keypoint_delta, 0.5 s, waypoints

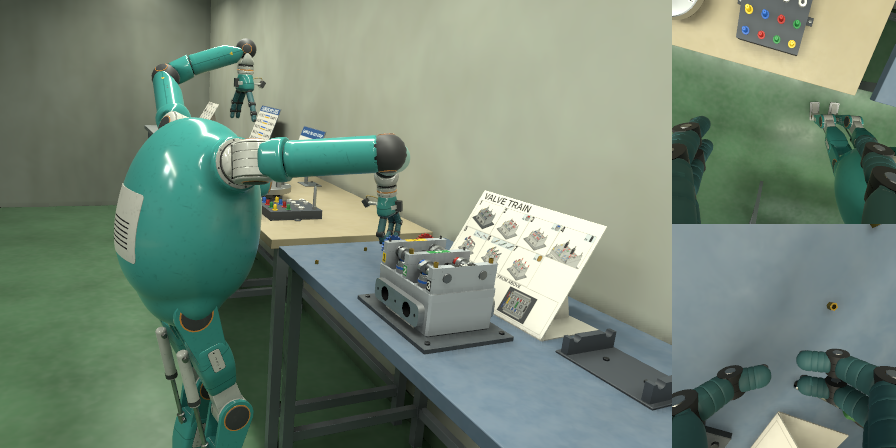R 192 454 1649, 14 99 10, 46 -15 87, 20, tips 0 -19 129, 12 18 131, -12 18 131. L -325 145 2108, 0 100 0, 59 0 -81, 126, tips 0 75 145, 12 -74 147, -12 -74 147. Base. Camera 1400, 2 24 97, 100 -7 0

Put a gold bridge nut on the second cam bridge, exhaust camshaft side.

R517516562501499473448509491t500500500i500500500m500500500 L500500500 B500500500
